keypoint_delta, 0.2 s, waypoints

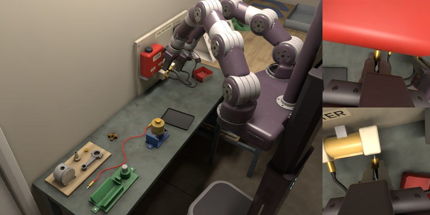R 128 876 1398, -24 96 15, 54 0 84, 13. L 46 791 1271, -29 94 19, 55 0 84, 13. Base. Camera 959, 2 64 77, 100 -3 0

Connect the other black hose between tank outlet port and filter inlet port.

R494500503507500512493500490 L494500504494500489507500510 B500500500
